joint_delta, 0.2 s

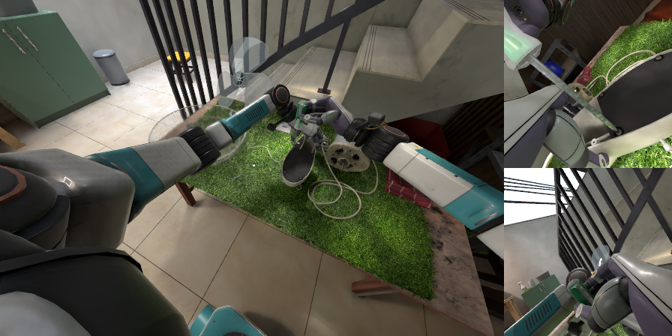R joints 79 21 -81 74 -7 25 145, 622 159 271, -37 91 -19, 87 42 27, 17, tips 17 30 122, 21 63 123, 5 62 123, -12 59 119, -27 59 108. L joints 62 24 -34 61 82 -71 -75, 697 131 93, 20 -15 -97, -14 97 -18, 71, tips 15 -6 122, 21 -96 121, 4 -88 123, -12 -87 120, -28 -88 105. Torso joints 186. Camera 174 42 545, 53 35 -77, 55 -84 0

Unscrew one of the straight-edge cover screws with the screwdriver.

R547454455381493652530485t499527488i499482495m500492497r500499499 L501499500499500500501485t501485499i500505501m500507500l500500500
